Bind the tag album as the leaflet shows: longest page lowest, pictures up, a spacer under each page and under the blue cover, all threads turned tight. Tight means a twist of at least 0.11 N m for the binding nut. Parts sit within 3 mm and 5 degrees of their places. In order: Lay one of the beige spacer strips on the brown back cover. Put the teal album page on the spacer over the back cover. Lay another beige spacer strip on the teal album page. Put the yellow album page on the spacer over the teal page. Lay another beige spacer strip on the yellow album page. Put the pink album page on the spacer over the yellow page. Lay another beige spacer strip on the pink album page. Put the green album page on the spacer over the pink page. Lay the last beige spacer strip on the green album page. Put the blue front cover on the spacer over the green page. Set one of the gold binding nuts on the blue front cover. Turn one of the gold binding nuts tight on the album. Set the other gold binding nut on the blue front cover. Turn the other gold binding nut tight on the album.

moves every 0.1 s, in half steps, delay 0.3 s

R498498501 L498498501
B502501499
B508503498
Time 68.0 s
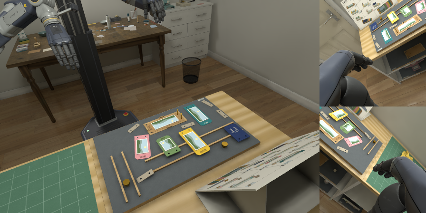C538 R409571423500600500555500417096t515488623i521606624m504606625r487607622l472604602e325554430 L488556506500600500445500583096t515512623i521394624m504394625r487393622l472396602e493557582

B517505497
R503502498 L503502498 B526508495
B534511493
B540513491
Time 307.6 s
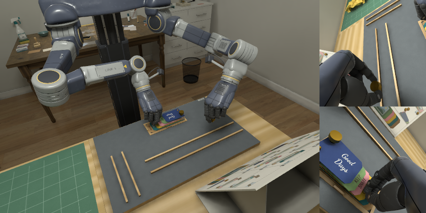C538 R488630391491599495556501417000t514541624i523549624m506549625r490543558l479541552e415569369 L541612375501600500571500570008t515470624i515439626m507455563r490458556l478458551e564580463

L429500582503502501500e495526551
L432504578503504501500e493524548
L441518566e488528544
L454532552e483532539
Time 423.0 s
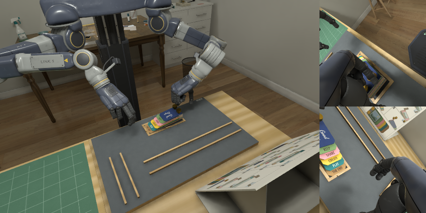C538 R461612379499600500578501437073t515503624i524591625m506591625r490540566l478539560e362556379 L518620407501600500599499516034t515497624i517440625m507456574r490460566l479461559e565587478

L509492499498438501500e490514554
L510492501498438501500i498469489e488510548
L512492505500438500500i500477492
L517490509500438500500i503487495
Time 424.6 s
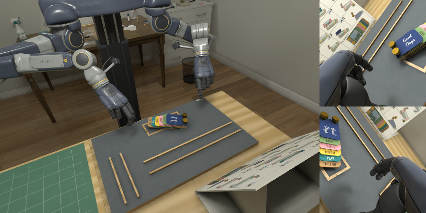C538 R460612379499600500578501437073t515503624i524591625m506591625r490540566l478539560e362556379 L537610415501600499498501600049t515497624i515409625m507456574r490460566l479461559e560591508

R498500501
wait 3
Lt500501500i500499500m500500502
Lt500505500i503494500m499498515
Lt500510500i506491501m498485537
Lt500513499i506490500m499453546
Lt500510498i506491498m501442532
Lm502460513
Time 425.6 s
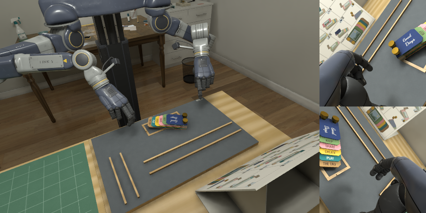C538 R460612379499600500578501437073t515503624i524591625m506591625r490540566l478539560e362556379 L537610415501600500498500600052t515498625i516407625m506457579r490460566l479461559e561591508

Lm501479501
hold
Lm500495499
Li500496499
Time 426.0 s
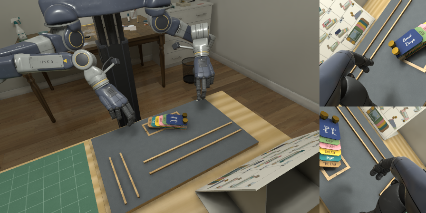C538 R460612379499600500578501437073t515503624i524591625m506591625r490540566l478539560e362556379 L537610415501600500498500600096t515512623i523397625m506402626r490460566l479461559e561591508

hold
L497500499t500490502i500503500m500504500
L485502490t500489502i500513501m500512500
L472506475502502503500m500512500
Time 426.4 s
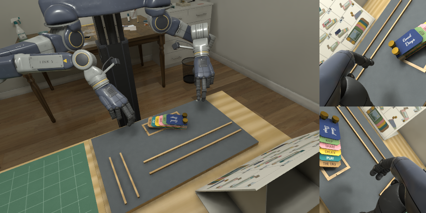C538 R460612379499600500578501437073t515503624i524591625m506591625r490540566l478539560e362556379 L537610415501600500498500600096t515512623i524397625m506394625r490460566l479460559e561591508

R498500501 L458512459503504505500t500495500i500504500m500505500
L447516448504504507500t500496500i500502500m500504500
L438516441505504509500t500498500m500502500
L437516439504504511500t500489501i500507500m500507500r500500498l500500499e504498415
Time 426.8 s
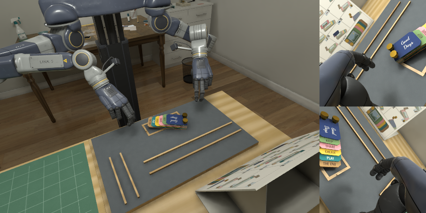C538 R460612379499600500578501437073t515503624i524591625m506591625r490540566l478539560e362556379 L534611412500600500499500600082t515502625i524407626m506404625r490460566l479461559e562591504

L440516444503504510500t500497500i500501500m500501500r499500500l500501500e499496422
L446514450504504507500t500490500i500503500m500505500r500499499l500500499
L456512460t500505499i500497500m500498500r500500501l500500501
L471508473499502503500
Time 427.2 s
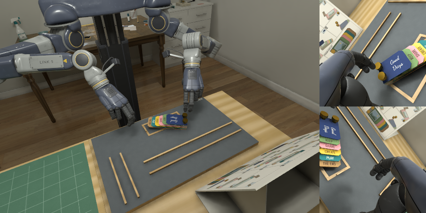C538 R460612379499600500578501437073t515503624i524591625m506591625r490540566l478539560e362556379 L521615399493600504503496600073t515497625i524410626m506408625r490460565l479461559e563592486

L484502488
hold
hold
hold
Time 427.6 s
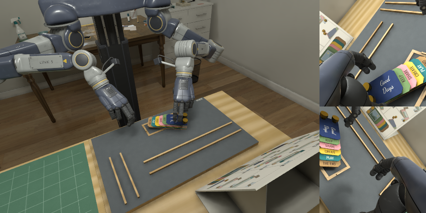C538 R460612378499600500578501437073t515503624i524591625m506591625r490540566l478539560e362556379 L512618390489599507505493600071t515495624i524409626m506409625r490460566l478461559e562591473

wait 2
L499500503
hold
L501500502
hold
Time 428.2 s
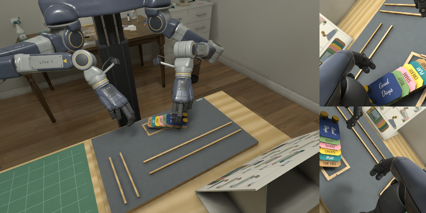C538 R460612379499600500578501437073t515503624i524591625m506591625r490540566l478539560e362556379 L511617390489599507505494600075t515498624i524409626m506408625r490460566l478461560e562592473

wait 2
L498510504
L498520504
L498526504
L498528504
L497526502
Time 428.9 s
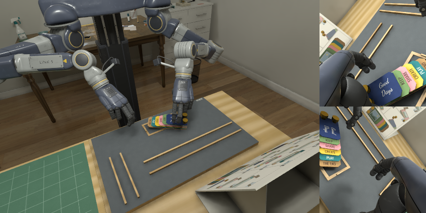C538 R460612379499600500578501437073t515503624i524591625m506591625r490540566l478539560e362556379 L511619390489599507505494600075t515498624i524409626m506408625r490460566l478461560e561592473

L497524502
L498518504
L498514504e500500504
L499510503
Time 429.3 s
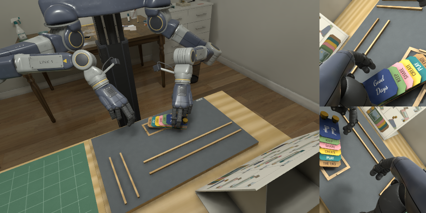C538 R460612379499600500578501437073t515503624i524591625m506591625r490540566l478539560e362556379 L511624390489599507505494600075t515498624i524409626m506408625r490460566l478461560e560596475

L501506502
hold
hold
hold
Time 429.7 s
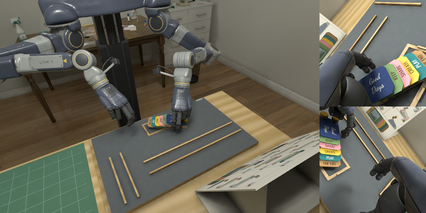C538 R460612379499600500578501437073t515503624i524591625m506591625r490540566l478539560e362556379 L510628390489599507505494600075t515498624i524409626m506408625r490460566l478461560e559597477

Lt500494500i500504500m500505500
hold
Lt500494500m500505500
Lt500495500i500504500m500505500
Lt500495500m500505500
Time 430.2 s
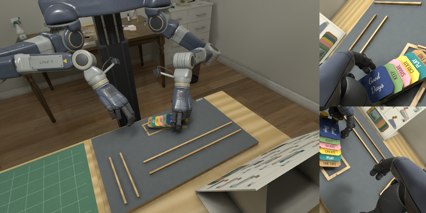C538 R460612379499600500578501437073t515503624i524591625m506591625r490540566l478539560e362556379 L510628390489599507505494600069t515495624i524411626m506411625r490460566l478461560e559597477

Lt500495500i500504500m500505500
Lt500501500i500504500m500505500
Lt500501500i500504500m501500500
Lt500499500i500500499m500501500
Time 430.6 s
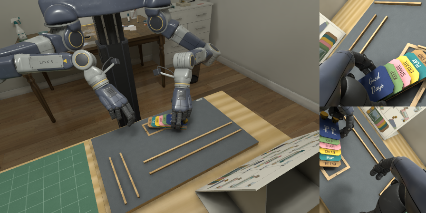C538 R460612379499600500578501437073t515503624i524591625m506591625r490540566l478539560e362556379 L510628390489599507505494600059t515490624i524415626m506416626r490460566l478461560e559597477

Lt500492500i500501500m500502499l501500499
Lt501485499i500504500m500506499r500500497l501500497
Lt501479498i499509500m500510498
Lt501479497i499510499m500511498r500500497l501500497
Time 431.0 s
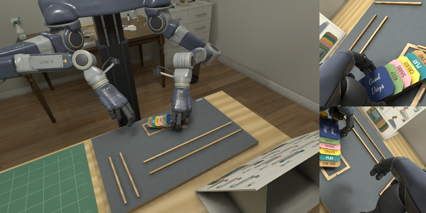C538 R460612379499600500578501437073t515503624i524591625m506591625r490540566l478539560e362556379 L510628390489599506505494600058t515490624i524417625m506417626r490460566l478461560e559597477

Lt501479497i499511499m499512498r500500497l500500498
Li499512499m499513498l500500498
Li499511499r500500497l500500498
Lm500512498r500500497l500499498
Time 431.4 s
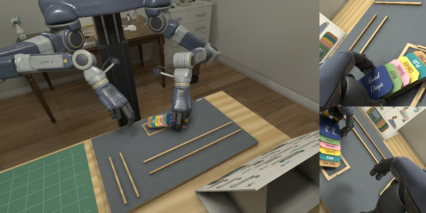C538 R460612379499600500578501437073t515503624i524591625m506591625r490540566l478539560e362556379 L510628390489599506505494600052t515485624i524418625m506419625r490460562l479461556e559597477

L499500503
Lr500499498l500499498
hold
hold
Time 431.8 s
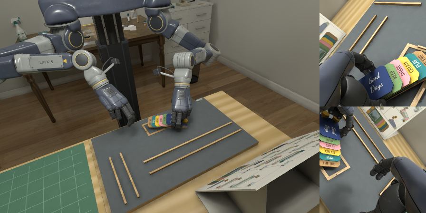C538 R460612379499600500578501437073t515503624i524591625m506591625r490540566l478539560e362556379 L510628390489599506505494600052t515486624i523419625m506419625r490460559l479460553e559597477

L499496503r499499499l500499499
L499494503
L499488503499498498500
L498484504499496498500r500498499
L495482507496490498500
L493484511495482496500
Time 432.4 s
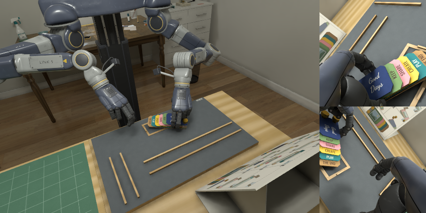C538 R460612379499600500578501437073t515503624i524591625m506591625r490540566l478539560e362556379 L510628391489599506505494600052t515486624i523419625m506419626r490459557l478458551e559597477

L491490517494476494500
L488496519493472492500
L488500519491470492500
L488502519491470492500
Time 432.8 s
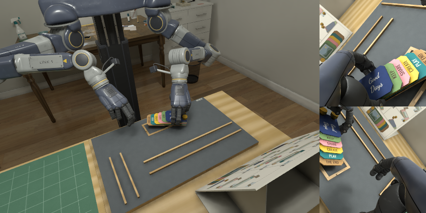C538 R460612379499600500578501437073t515503624i524591625m506591625r490540566l478539560e362556379 L509625392491600503495497600052t515486624i523419625m506419626r490457556l478458551e559597476

L488506519492470493500
L489508518493472492500
L491508517494476494500
L492508514495482496500e488510491
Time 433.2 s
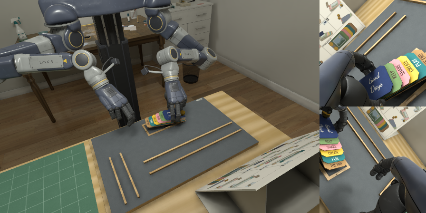C538 R460612379499600500578501437073t515503624i524591625m506591625r490540566l478539560e362556379 L507625395496600496475503597052t515486624i523419625m506419626r490457556l478458551e555602475

L495510507496488498500e494504494
L498510504498494497500
hold
L499500503
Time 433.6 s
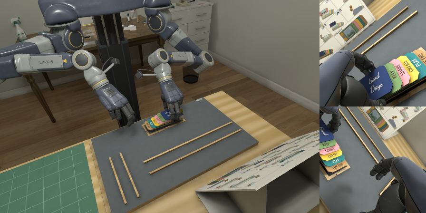C538 R460612379499600500578501437073t515503624i524591625m506591625r490540566l478539560e362556379 L505627398502599490457510590052t515486624i523419625m506419626r490457556l478458551e551606474

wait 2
L498500501501500497500
L498500501503500494500
L498500501501500495500
L499502503
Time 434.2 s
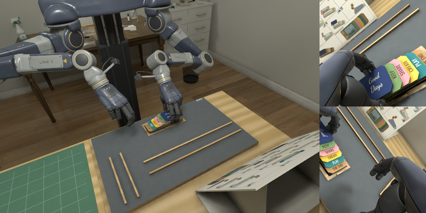C538 R460612379499600500578501437073t515503624i524591625m506591625r490540566l478539560e362556379 L505629398503599490456511589052t515486624i523419625m506419626r490457556l478458551e550606473

L499504503
L501504502
L501504502
hold
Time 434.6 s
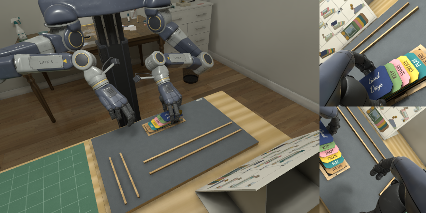C538 R460612379499600500578501437073t515503624i524591625m506591625r490540566l478539560e362556379 L505629398506599491456511589052t515486624i523419625m506419626r490457556l478458551e550606472

L499500503
hold
hold
L498500501t500490499i500505500m500506499
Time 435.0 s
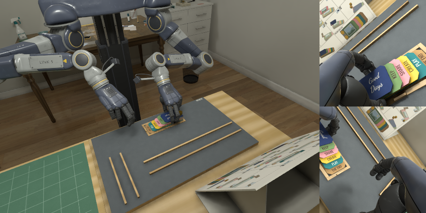C538 R460612379499600500578501437073t515503624i524591625m506591625r490540566l478539560e362556379 L505630398506599491456511589052t515486624i523419625m506419626r490457556l478458551e550606472

Lt500501500i500501500m500501500
Lt500501500i500498500m500498500
L499500503t500502500i500497500m500497500
Lt500503500i500496500m500496500
Lt500508500i500493500m500493500r500501502l500501501
Lt500508500i500494500m500493500r500503503l500500503
Lr500502506l500501503
Lr500501504l501502506
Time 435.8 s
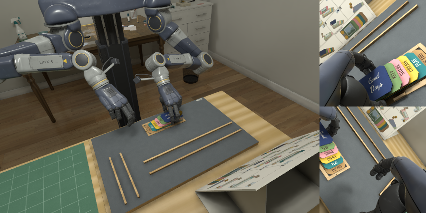C538 R460612379499600500578501437073t515503624i524591625m506591625r490540566l478539560e362556379 L505630398506599491456511589058t515489624i523416626m506416626r490457556l478458551e550606472

Lr500500503
Lr500500502l500500503
Lr500500502l500500502
Lr500500502
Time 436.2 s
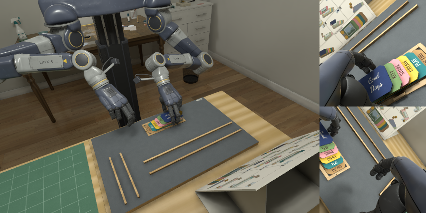C538 R460612379499600500578501437073t515503624i524591625m506591625r490540566l478539560e362556379 L505630398506599491456511589072t515497625i523410626m506409626r490460561l478459554e550606472

Lr500500502
Lr500500502
L501486502
L501462502
L506438506500502500500
L516422512503504501500e516474475
